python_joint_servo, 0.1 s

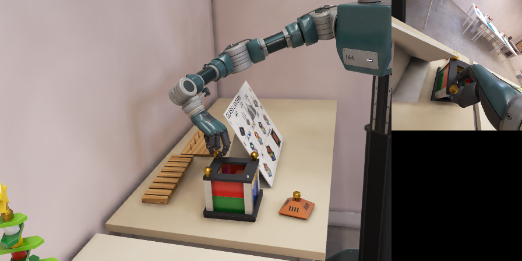R joints 68 35 -74 61 110 -84 -93, 579 -141 162, 0 1 -100, -39 92 1, 22, tips 15 28 125, 24 68 125, 7 64 125, -10 40 66, -21 39 59. Torso joints 818. Base. Camera 1222 891 714, -45 -81 -36, -85 51 -9
arm.servo_j([1.193, 0.612, -1.291, 1.067, 1.928, -1.466, -1.615])
arm.gripper.move(0.022)
arm.move_thumb(0.015, 0.028, 0.125)
arm.move_index(0.024, 0.068, 0.125)
arm.move_middle(0.007, 0.064, 0.125)
arm.move_ring(-0.010, 0.040, 0.066)
arm.move_little(-0.021, 0.039, 0.059)
torso.move(0.818)
base.move(0.000, 0.000, 0.000)

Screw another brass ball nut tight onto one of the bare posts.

arm.servo_j([1.193, 0.613, -1.293, 1.070, 1.923, -1.460, -1.600])
arm.gripper.move(0.017)
arm.move_thumb(0.015, 0.034, 0.123)
arm.move_index(0.023, 0.065, 0.125)
arm.move_middle(0.007, 0.061, 0.125)
base.move(0.000, 0.000, 0.001)
